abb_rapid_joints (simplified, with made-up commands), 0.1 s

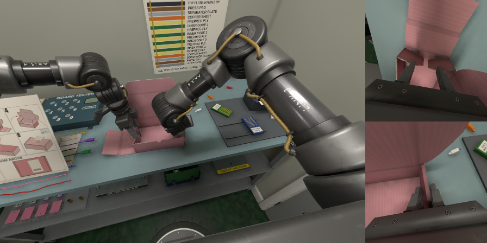R joints 106 -4 -126 107 -72 -26 17, 564 -82 39, 60 -15 -78, 1 -98 20, 25. L joints 105 20 -110 96 -65 14 79, 543 122 72, 1 -15 -99, 100 2 1, 53. Torso joints 704. Base. Head -10 47. Camera 126 -14 540, 67 -12 -73, -17 -98 0
T_ROB_R: MoveAbsJ [106.5,-4.1,-126.0,107.0,-71.7,-26.3,17.4], v10, fine, tool0;
T_ROB_R: g_MoveTo 24.6;
T_ROB_L: MoveAbsJ [104.6,20.4,-110.2,96.5,-64.9,13.5,78.6], v10, fine, tool0;
T_ROB_L: g_MoveTo 53.5;
Set_torso [703.7];
Set_base [0.0,0.0,0.0];
Set_head [-10.0,47.0];

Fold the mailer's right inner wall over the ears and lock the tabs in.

T_ROB_R: MoveAbsJ [106.2,-3.7,-126.1,104.5,-70.8,-25.7,14.6], v100, fine, tool0;
T_ROB_R: g_MoveTo 31.4;
T_ROB_L: MoveAbsJ [103.8,20.1,-110.8,95.8,-64.8,13.1,78.2], v50, fine, tool0;
T_ROB_L: g_MoveTo 54.3;
